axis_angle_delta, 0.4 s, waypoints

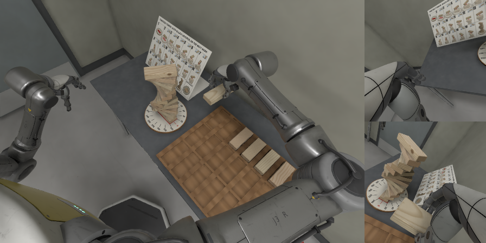R 694 -236 1003, 0 0 -100, 54 84 0, 45, tips 13 19 134, 26 80 135, 7 80 136, -11 47 60. L 476 336 949, -1 0 -100, -97 -26 1, 104, tips 9 10 133, 25 -112 135, 6 -113 135, -11 -113 131. Base. Camera 175 -276 1587, 48 19 -86, 37 -93 1

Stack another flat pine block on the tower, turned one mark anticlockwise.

right position: -0.1 6.5 7.7; rotation: -0.06 0.00 -1.00 1.9; gripper: 3.0; thumb: 0.1 1.5 -0.2; index: -0.1 -0.6 -0.1; middle: -0.1 -0.8 -0.2; ring: 0.0 0.0 0.0
left position: 0.0 0.0 0.0
base: 0.0 0.0 0.0
